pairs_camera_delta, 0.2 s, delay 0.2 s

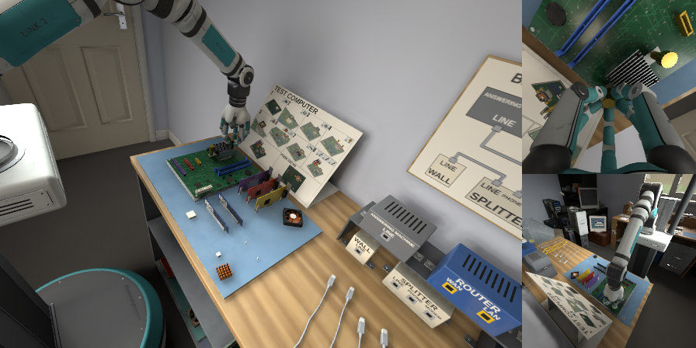R -107 -131 939, -16 76 62, -54 -60 60, 23, tips 0 -19 147, 18 -6 146, 11 16 147, -12 16 147, -19 -6 147. Base. Camera 581, 17 -76 -62

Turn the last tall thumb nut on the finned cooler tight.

position x=+0 y=+0 z=+0 rotation rx=+8.1 ry=-37.8 rz=-30.8 grip=-1 thumb thumb_x=+0 thumb_y=+0 thumb_z=+0 index index_x=-1 index_y=+0 index_z=+0 middle middle_x=+0 middle_y=-1 middle_z=+0 ring ring_x=+1 ring_y=+0 ring_z=+0 little little_x=+0 little_y=+0 little_z=+0 | base forward=+0 left=+0 turn_left=+0.0
